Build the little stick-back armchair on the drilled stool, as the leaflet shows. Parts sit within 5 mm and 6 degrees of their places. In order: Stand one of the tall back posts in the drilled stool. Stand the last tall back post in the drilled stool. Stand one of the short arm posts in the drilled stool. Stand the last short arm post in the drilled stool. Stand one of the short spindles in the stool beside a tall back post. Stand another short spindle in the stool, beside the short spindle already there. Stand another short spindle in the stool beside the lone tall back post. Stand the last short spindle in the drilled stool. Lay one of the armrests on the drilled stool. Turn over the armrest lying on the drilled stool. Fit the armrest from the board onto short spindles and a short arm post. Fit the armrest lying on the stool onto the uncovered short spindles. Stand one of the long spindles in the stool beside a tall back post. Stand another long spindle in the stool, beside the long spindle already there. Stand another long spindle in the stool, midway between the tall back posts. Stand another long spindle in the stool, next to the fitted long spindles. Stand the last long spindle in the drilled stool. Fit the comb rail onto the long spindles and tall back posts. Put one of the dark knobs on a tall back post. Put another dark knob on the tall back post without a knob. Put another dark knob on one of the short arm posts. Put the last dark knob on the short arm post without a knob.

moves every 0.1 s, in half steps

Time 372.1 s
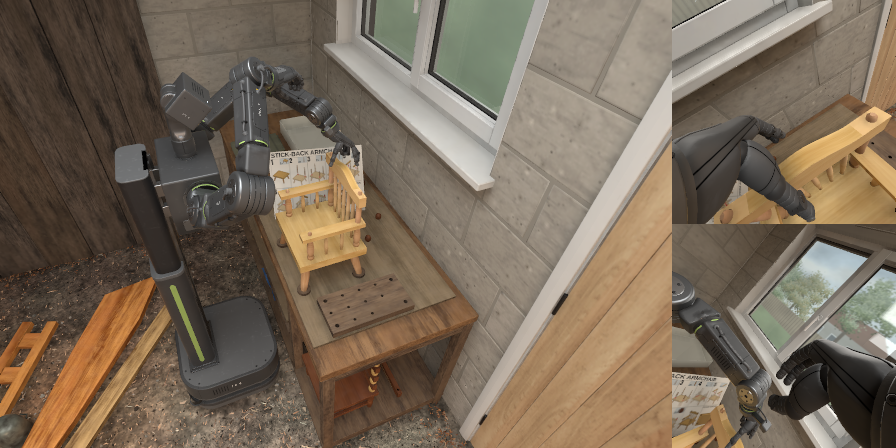C543 R470627523524588541544452576021t512523604i518556605m503556605r489557602l477558592e456643426 L512701543496595469407485466080t512510603i520413605m506411605r491466558l482468553e429649591

R499492508 L497498510r500500498l500500498
R504476520 L498494525r500500498l500500498
R511454539 L499492550e490504526
R518432560 L501490582l500500498e483508541
R524418577 L502490606e477512552
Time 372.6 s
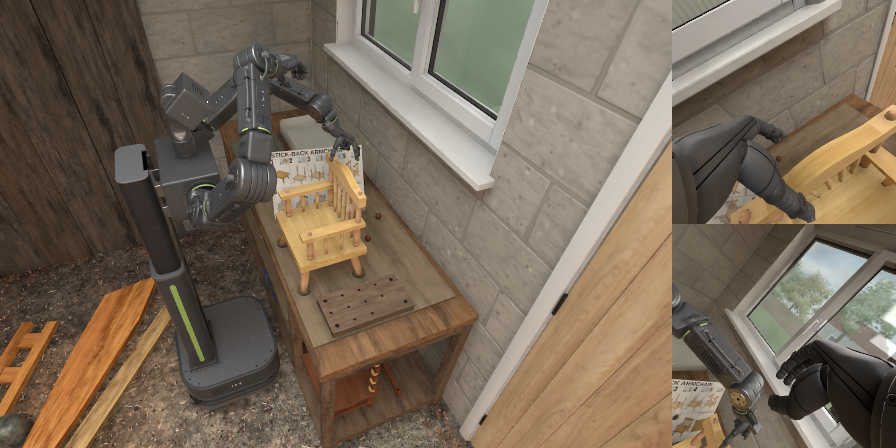C543 R473621528524588541544452576021t512523604i518556605m503556605r489557602l477558592e457639433 L513700549496595469407485466080t512510603i520413605m506411605r491466555l482468551e427650595

R528408584 L503490621e478520556
R530406585 L503490623e478524556
R528408583 L503488623e482526551
R524420571 L503490616e483526545
R516440554 L503492610e488526538
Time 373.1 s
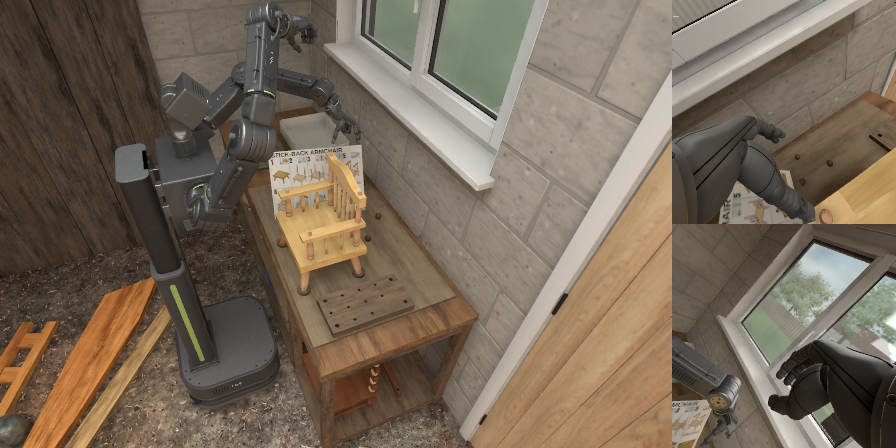C543 R480601547523588541544453576021t512523604i518556605m503557605r489557602l477558592e454628458 L514698577496595469407485466080t512510603i520412605m506411605r491466555l482468550e422654606

R511462533 L502502587e493524529
R504480514 L501516557e498522520
L499522529
L499518510
hold
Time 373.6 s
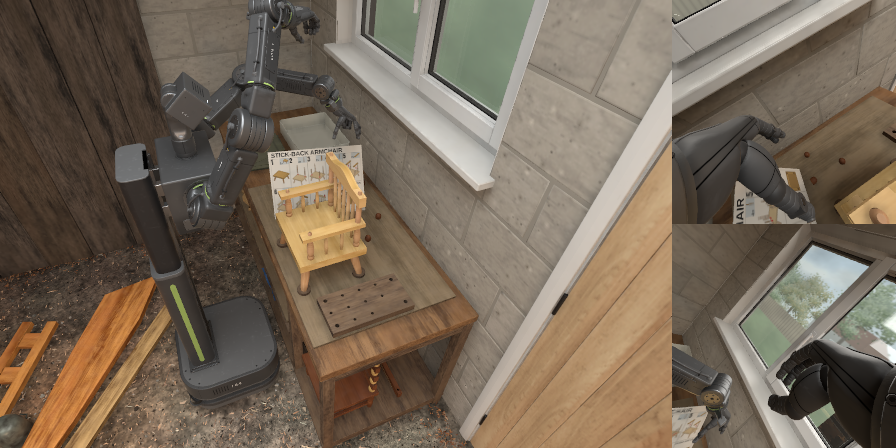C543 R481597550524588541544452576021t512523604i518556605m503557605r489557602l477558592e452626466 L515701588496595469407485466080t512510603i520412605m506411605r491466555l482468550e421658611

hold
hold
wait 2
R499498497 L499498496
R499498496 L500498494
hold
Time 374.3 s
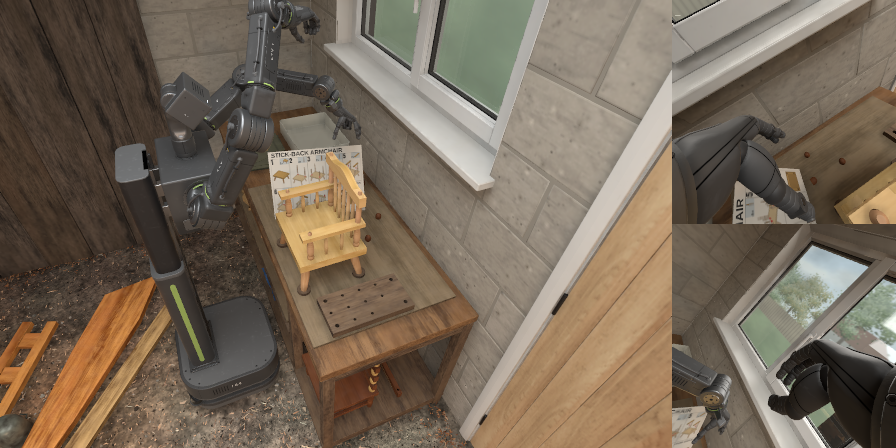C543 R481597550524588541544452576021t512523604i518556605m503557605r489557602l477558592e452626466 L515701587496595469407485466080t512510603i520412605m506411605r491466555l482468550e421658611

hold
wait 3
R499506497e503508503 L498504499e503508497
R499518497e503520503 L498516499e503520497
R499534497e501536503 L498532499e503538497
R496550499e504550499 L498550499e504550499
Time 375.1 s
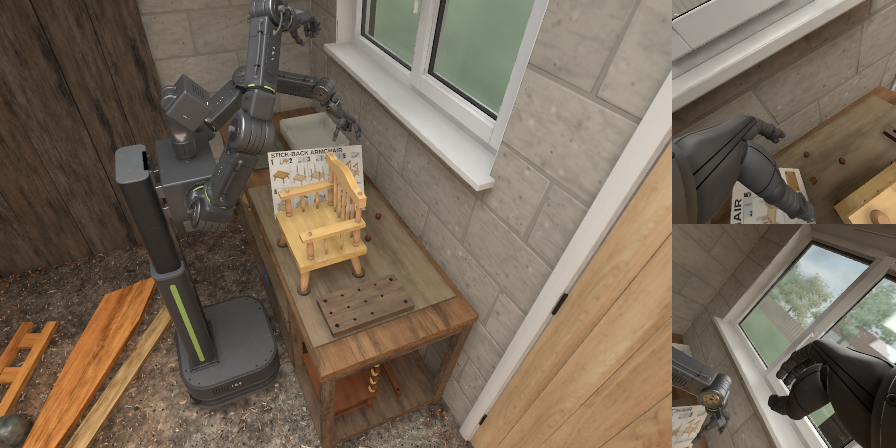C543 R481600549524588541544452576021t512523604i518556605m503557605r489557602l477558592e452629465 L515703587496595469407485466080t512510603i520412605m506411605r491466555l482468550e421661611

R496564499e509558492 L498564499e504560501
R496562499e508558494 L496562499e504560501
R499560497e506556496 L497558497e504558501
R497554497e502554501 L497552497e503556499
R496550499e501554504 L496550499e503556497
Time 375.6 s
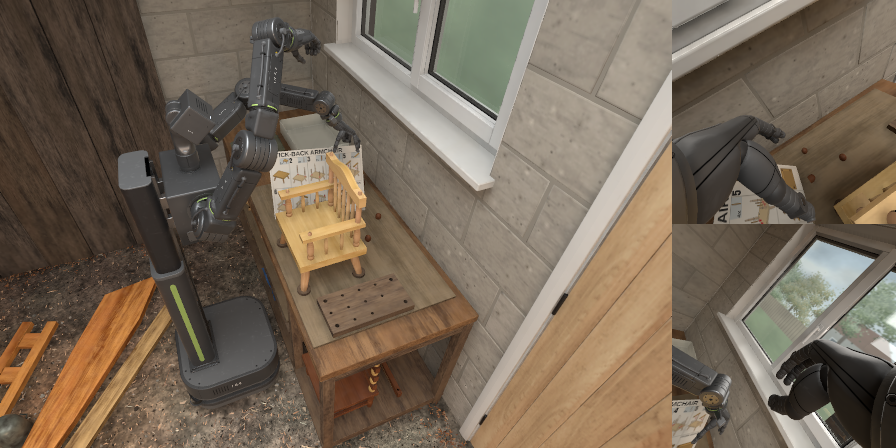C543 R481613549524588541544452576021t512523604i518556605m503557605r489557602l477558592e453641464 L515716587496595469407485466080t512510603i520412605m506411605r491466555l482468550e421672611

R496550499e501554504 L498552499e503556497
R498550499e501554504 L498550499e503556497
R498554499e501554503 L498552499e504556499
R499552497e501554504 L497550497e503556499
R497542497e496552511 L497542497e503552497
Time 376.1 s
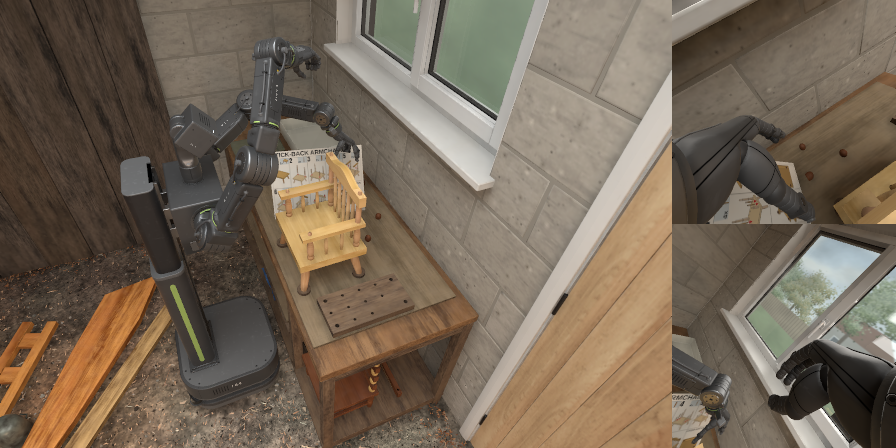C543 R481624549524588541544452576021t512523604i518556605m503557605r489557602l477558592e453652464 L515727587496595469407485466080t512510603i520412605m506411605r491466555l482468550e421684611

R497528497e495540515 L496528499e504540495
L498512499
hold
hold
hold
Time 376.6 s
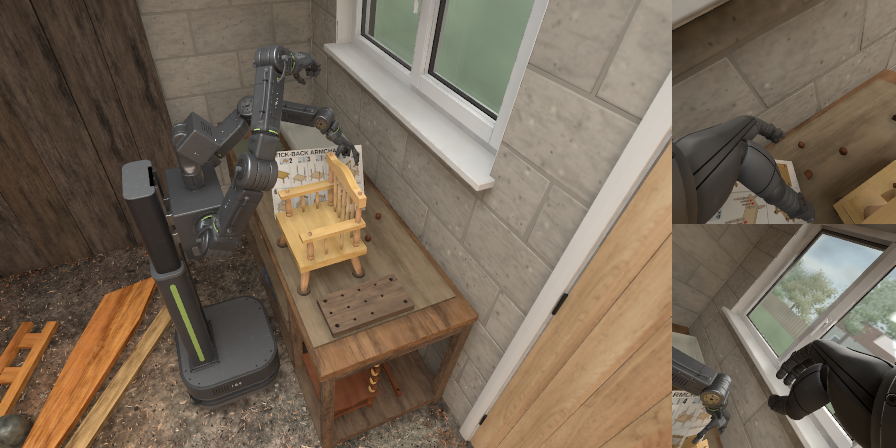C543 R481627549524588541544452576021t512523604i518556605m503557605r489557602l477558592e452657466 L515731587496595469407485466080t512510603i520412605m506411605r491466555l482468550e421688611

hold
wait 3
R496498499
Lt500497501i500501500m500501500
L504508501503500503500t500488502i500507501m500507500
L512522502506500506500t500483501i500511500m500512500
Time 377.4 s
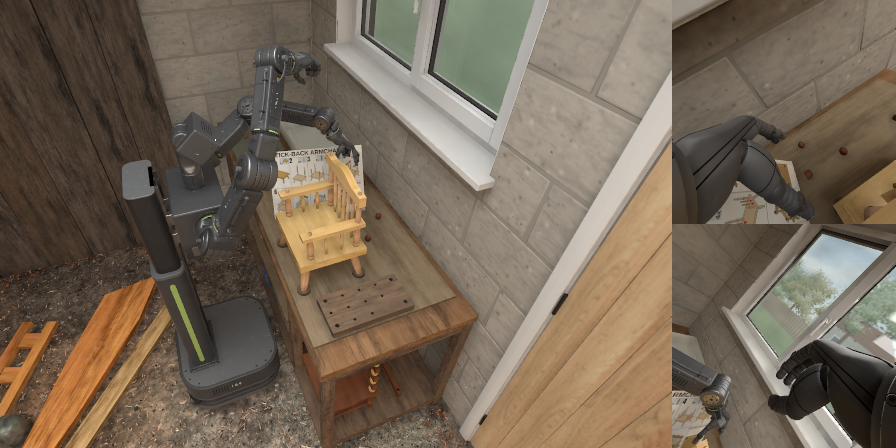C543 R481627549524588541544452576021t512523604i518556605m503557605r489557602l477558592e452657466 L515731587496595469407485466079t512507604i520417606m505413605r491466555l482468550e421689611

L528552505515500511500m500512500
L543582510524500516500t500489500i500504498m500512500
L553608511527500519500i500506499m500512500
L551622510527500519500t500495500i500502500m500504500
L541632509522498516500t501490499i500503500
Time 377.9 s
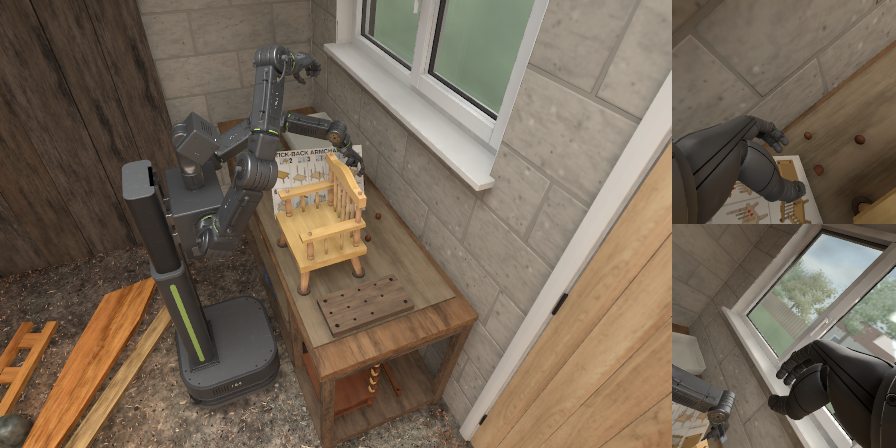C543 R481627549524588541544452576021t512523604i518556605m503557605r489557602l477558592e452657466 L524748590484597483409479463047t512490605i520428605m505431605r491466555l482468550e434698601

L527636507517498512500t500497500i500503500m500503500
L515640505i500505500
L506640502506500502500i500505500
L500640500t500497500i500502500
L498638499t500501500i500502500
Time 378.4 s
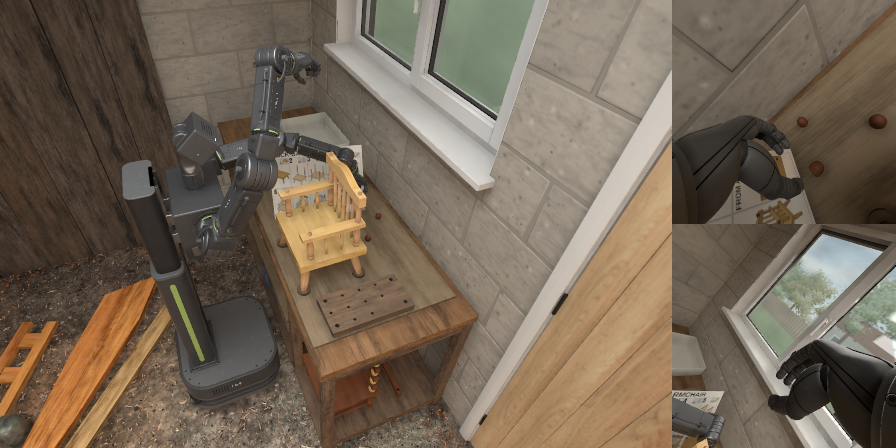C543 R481627549524588541544452576021t512523604i518556605m503557605r489557602l477558592e452657466 L528778591479597491411477461040t512486605i520433605m505434605r491466555l482468550e442715595

L496622499m500501500
L496598499
L496564499
hold
L498510499
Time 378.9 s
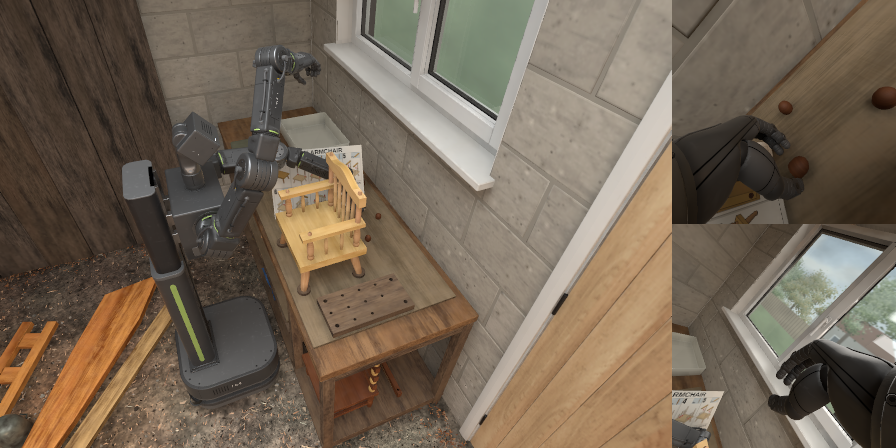C543 R481627549524588541544452576021t512523604i518556605m503557605r489557602l477558592e452657466 L528797591479597491411477461040t512487604i520434605m505434605r491466555l482468550e443727593

hold
hold
R498500499
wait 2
L496498499
hold
L496508499
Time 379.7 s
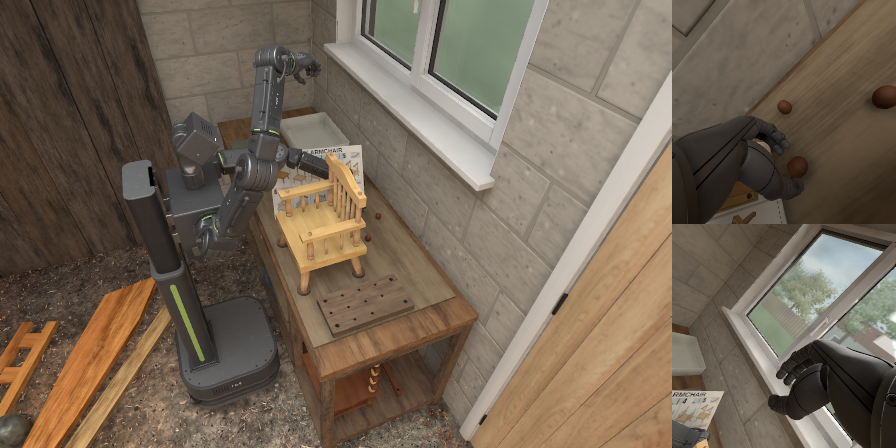C543 R481627549524588541544452576021t512523604i518556605m503557605r489557602l477558592e452657466 L528798591479597491411478461040t512487604i520434605m505434605r491466555l482468550e443728593

L496522501
L496534501
L496538501
L496530499
hold
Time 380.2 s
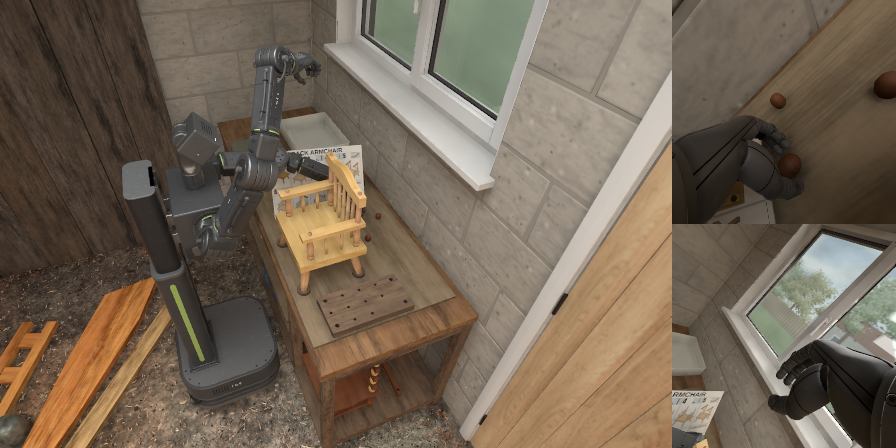C543 R481627549524588541544452576021t512523604i518556605m503557605r489557602l477558592e452657466 L528804591479597491411477461040t512487604i520434605m505434605r491466555l482468550e444732591

L496506499
Lt500499500i500501500m500501500
Lt500495500i500505500m500505500
Lm500505500
Lt500495500i500505500m500505500
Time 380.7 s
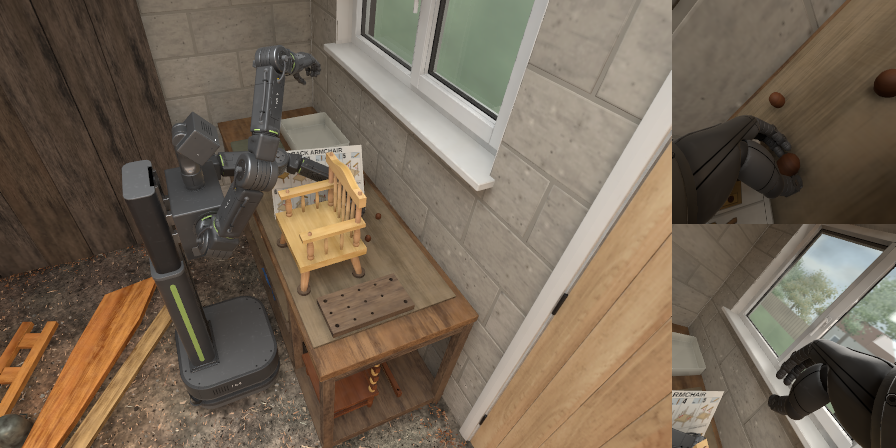C543 R481627549524588541544452576021t512523604i518556605m503557605r489557602l477558592e452657466 L528805591480597491411478461031t512483605i520438605m505439605r491466555l482468550e444733591

Lt500496500i500505500m500505500
Lt500496500i500505500m500505500
Lt500496500i500505500m500505500
Lt500496500i500505500m500505500
Lt500500499i500505500m500501500
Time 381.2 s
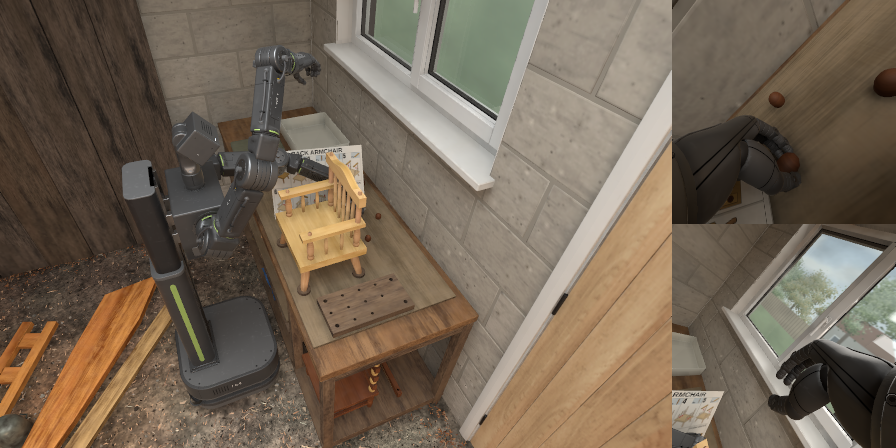C543 R481627549524588541544452576021t512523604i518556605m503557605r489557602l477558592e452657466 L528805591479597491411478461022t513479605i520445606m505445606r491466555l482468550e444733591

Lt500498500i500501500m500501500
Lt501493498i500501499m500503498r500500499l500500499
Lt501491498r500500497l501500498
Li500503499m500504498
L496482499t500494499l501500498
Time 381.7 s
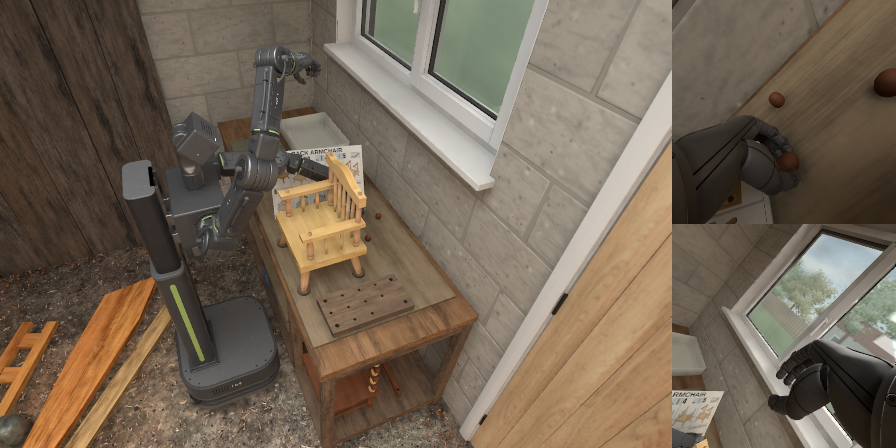C543 R481627549524588541544452576021t512523604i518556605m503557605r489557602l477558592e452657466 L528805591479597491411478461020t513478604i520445605m506445605r491466553l482468548e444733591

L496458499i499504499r500500498l500500498
L496424501496498499500
L494394498493498496500
L492374499487496489500t500493499r500499498l500499499e475418551
L490364497478496484500
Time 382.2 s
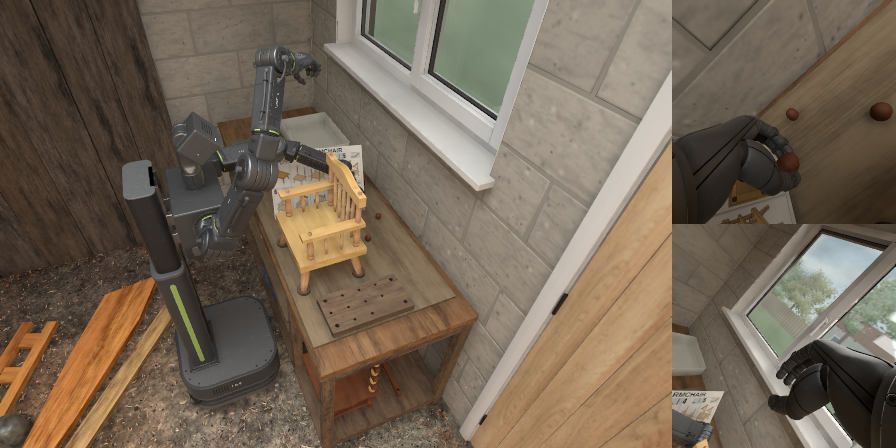C543 R481627549524588541544452576021t512523604i518556605m503557605r489557602l477558592e452657466 L527786591483598486410479461020t513479605i520445605m506445605r492466550l482467546e441722597

L486366498471494478500
L484370497466492474500
L484374497462492473500e444450564
L484376497460492473500
L485378495460492473500
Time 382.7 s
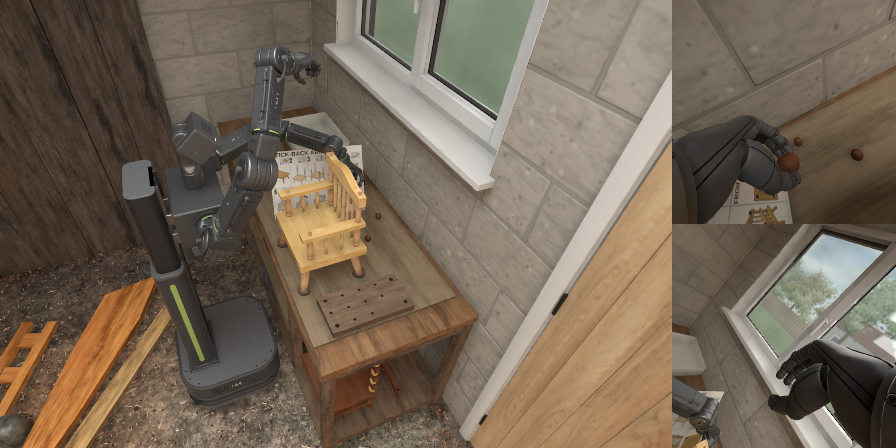C543 R481627549524588541544452576021t512523604i518556605m503557605r489557602l477558592e452657466 L525759590503592462409486460020t513479605i520445605m506445605r492466550l482466546e430709611

L485378495461492471500
L485380495461492471500
L485380495463492471500e452482537
L485382495463492471500e456484532
L485380495461492471500e460484527
